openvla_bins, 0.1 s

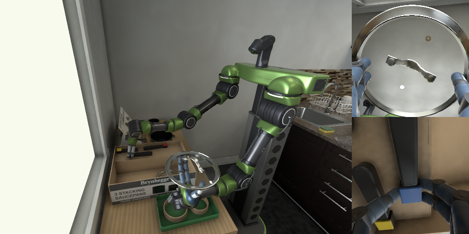R -291 236 1029, -23 91 35, 20 40 -90, 25, tips 0 -21 145, 12 21 147, -12 21 147. L 55 192 571, 3 -91 -40, 41 38 -83, 122, tips 0 72 147, 12 -67 149, -12 -68 149. Base. Camera 768, 3 -92 -40

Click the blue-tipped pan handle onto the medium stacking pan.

128 128 128 128 128 128 18 128 128 128 128 128 128 128 128 128 128 128 128 128 128 128 255 128 128 128 128 128 128 128 128 128 128 128 128
